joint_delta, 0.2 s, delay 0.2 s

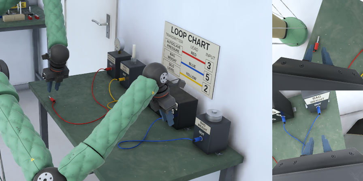R joints -12 68 43 112 73 -104 15, 555 -747 974, 35 -5 -93, -15 -99 -1, 28. L joints 124 1 -112 126 -64 75 17, 415 -115 890, 2 35 -94, 100 -4 0, 28. Torso joints 527. Camera -408 -1695 1704, 59 69 -42, 78 -62 6

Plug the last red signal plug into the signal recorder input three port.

R500500501501500500500500 L493494493502493491514500
